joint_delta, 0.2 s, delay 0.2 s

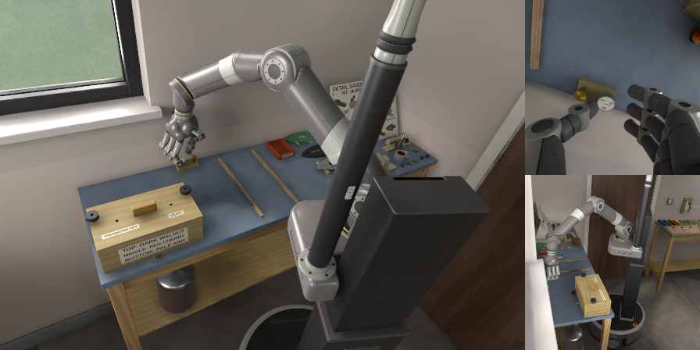R joints -44 48 4 75 -20 58 -99, 545 506 99, 10 9 -99, -67 74 0, 43, tips 0 -34 176, 30 31 178, 0 32 178, -30 31 178. Torso joints 819. Base. Camera -500 416 866, 75 -17 -63, -13 -99 11

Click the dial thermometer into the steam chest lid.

R531527533466468504365499t500500500i500500500m500500500r500500500 B500500500
